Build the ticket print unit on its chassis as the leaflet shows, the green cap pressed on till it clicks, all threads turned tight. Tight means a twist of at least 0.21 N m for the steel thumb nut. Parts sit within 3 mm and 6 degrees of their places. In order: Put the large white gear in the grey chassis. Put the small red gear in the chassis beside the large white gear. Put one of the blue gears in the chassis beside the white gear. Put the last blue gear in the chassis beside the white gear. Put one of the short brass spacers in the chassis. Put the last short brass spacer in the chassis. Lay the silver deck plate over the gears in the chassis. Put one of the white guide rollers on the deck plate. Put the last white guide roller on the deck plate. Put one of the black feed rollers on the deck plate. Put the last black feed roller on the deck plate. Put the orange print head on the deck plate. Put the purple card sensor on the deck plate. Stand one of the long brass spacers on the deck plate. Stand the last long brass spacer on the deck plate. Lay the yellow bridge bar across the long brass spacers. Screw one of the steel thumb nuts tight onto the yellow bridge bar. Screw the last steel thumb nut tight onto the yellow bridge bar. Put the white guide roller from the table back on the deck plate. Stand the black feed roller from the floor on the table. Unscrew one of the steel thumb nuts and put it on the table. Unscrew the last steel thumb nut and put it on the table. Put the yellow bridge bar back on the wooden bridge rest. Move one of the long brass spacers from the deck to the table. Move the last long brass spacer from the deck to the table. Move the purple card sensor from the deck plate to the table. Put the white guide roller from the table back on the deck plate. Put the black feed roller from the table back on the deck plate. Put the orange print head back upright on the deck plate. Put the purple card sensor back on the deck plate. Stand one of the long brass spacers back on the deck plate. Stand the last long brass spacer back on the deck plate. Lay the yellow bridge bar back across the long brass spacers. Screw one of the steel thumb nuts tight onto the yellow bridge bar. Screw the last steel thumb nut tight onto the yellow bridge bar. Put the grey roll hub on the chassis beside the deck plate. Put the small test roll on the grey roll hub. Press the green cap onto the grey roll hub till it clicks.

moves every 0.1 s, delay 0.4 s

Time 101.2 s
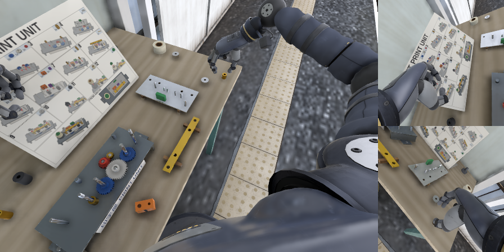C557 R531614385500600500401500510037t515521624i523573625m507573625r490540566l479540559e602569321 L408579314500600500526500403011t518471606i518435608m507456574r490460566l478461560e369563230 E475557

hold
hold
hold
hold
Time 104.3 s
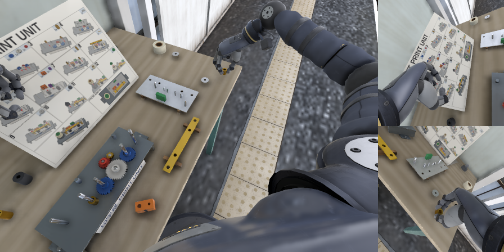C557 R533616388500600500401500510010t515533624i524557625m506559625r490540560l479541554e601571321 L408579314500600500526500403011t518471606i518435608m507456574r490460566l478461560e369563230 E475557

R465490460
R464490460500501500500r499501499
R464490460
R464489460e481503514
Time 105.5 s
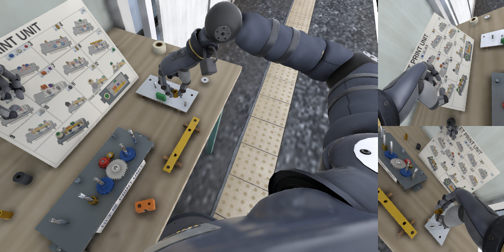C557 R488597340500600500401500513009t515534624i524557625m505558625r490543556l478542551e592570328 L408579314500600500526500403011t518471606i518435608m507456574r490460566l478461560e369563230 E475557

R468495464t501513496i498493497
R473498469e461499507
R482505478t502513496i498492497
R490509487m500493497
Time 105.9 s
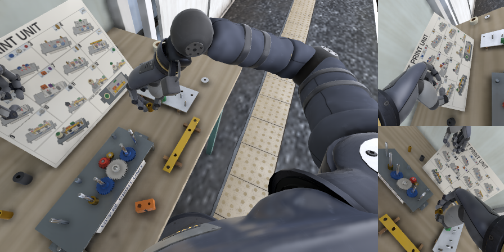C557 R473593324500600500401500514009t515534624i524557625m505558625r490543556l478542551e574572336 L408579314500600500526500403011t518471606i518435608m507456574r490460566l478461560e369563230 E475557

R497508494t503514496
R500503498
Rt502515495
hold
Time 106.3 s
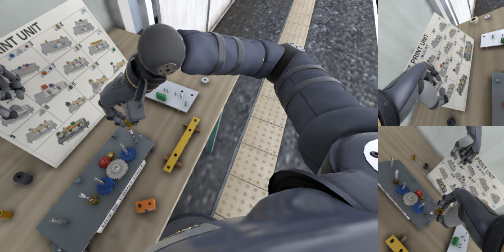C557 R463593313500600500401500514009t514534624i524557625m505558625r490543556l478542551e558572339 L408579314500600500526500403011t518471606i518435608m507456574r490460566l478461560e369563230 E475557

R501501498
R501503498501500501500
R501505498502501502500
R501507499
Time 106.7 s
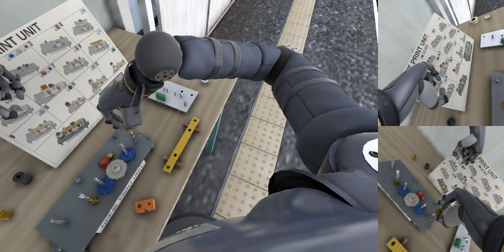C557 R462594312500600500401500514008t515534624i524557625m505558625r490543556l478542551e556573339 L408579314500600500526500403011t518471606i518435608m507456574r490460566l478461560e369563230 E475557

R501508499
R501508499
R501509499
R501514499
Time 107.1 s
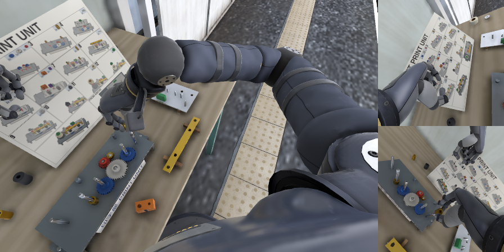C557 R462596312498600502401498514008t514534624i524557625m505558625r490543556l478542551e557574338 L408579314500600500526500403011t518471606i518435608m507456574r490460566l478461560e369563230 E475557

R500520499
R500525499
R501526499
R501526499
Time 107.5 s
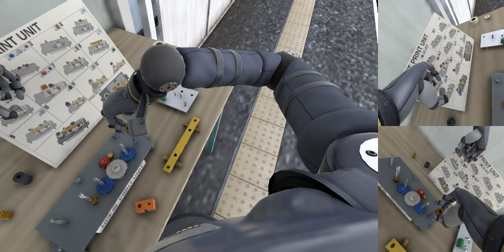C557 R462598312498600502401498514008t514534624i524557625m505558625r490543556l478542551e558576338 L408579314500600500526500403011t518471606i518435608m507456574r490460566l478461560e369563230 E475557

R501524499
R501519498
R501512498t503515495i498491497m500492496
R500506499
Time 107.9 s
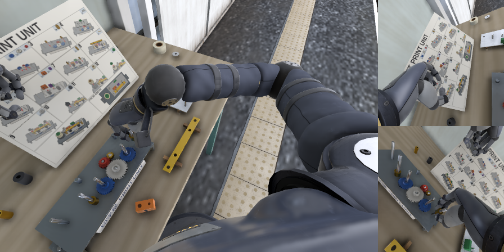C557 R462608312498600502401498514008t514534624i524557625m505558625r490543556l478542551e560581335 L408579314500600500526500403011t518471606i518435608m507456574r490460566l478461560e369563230 E475557

hold
hold
Rt502511497i498493498m500494498
R501500499t501504499i499498499m500498499
